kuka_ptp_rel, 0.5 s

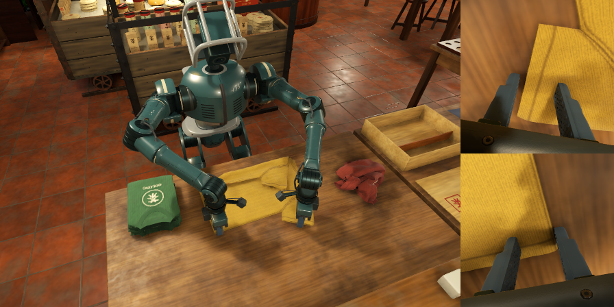R joints 106 24 -121 74 -66 73 -47, 547 -157 815, -4 1 -100, 100 -2 -4, 39. L joints 99 12 -116 49 -68 78 -87, 613 130 814, 0 0 -100, -87 50 0, 40. Torso joints 263. Base. Camera 1102 -277 1691, -70 22 -68, 32 95 -2

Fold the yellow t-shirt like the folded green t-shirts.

R: PTP_REL {A1 -0.22, A2 0.06, A3 -0.12, A4 0.31, A5 -0.45, A6 -0.54, A7 0.36}
R: GRIP(35.1)
L: PTP_REL {A1 0.00, A2 -0.08, A3 -0.03, A4 -0.08, A5 -0.01, A6 0.09, A7 0.02}
L: GRIP(35.8)
